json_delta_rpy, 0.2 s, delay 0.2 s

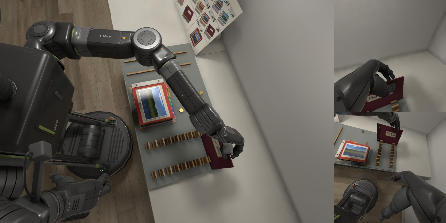R 252 -190 1104, -43 22 -88, 90 -1 -44, 96, tips 15 -12 123, 23 106 124, 6 106 125, -10 40 66, -22 39 60. L 705 -81 970, 18 -52 -83, -94 -34 1, 11, tips 15 -34 124, 24 -60 125, 6 -61 125, -10 -40 66, -21 -39 60. Base. Camera 426 -155 1592, 6 33 -94, 99 8 9

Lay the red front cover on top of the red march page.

{"left": {"position": {"x": -0.5, "y": 0.8, "z": -0.7}, "rotation": {"roll": -0.5, "pitch": 2.2, "yaw": -0.2}, "grip": 0.14}}
